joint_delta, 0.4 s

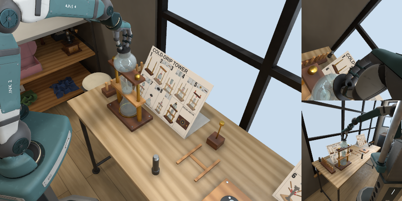R joints -68 13 102 28 0, 261 526 418, 0 0 -100, 39 92 0, 14, tips 15 31 124, 21 60 125, 4 60 125. Torso joints 677. Base. Camera 529 -365 993, -12 71 -70, 99 17 0

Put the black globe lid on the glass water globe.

R500500500499500499t500499500i500500500m500500500 B500500500
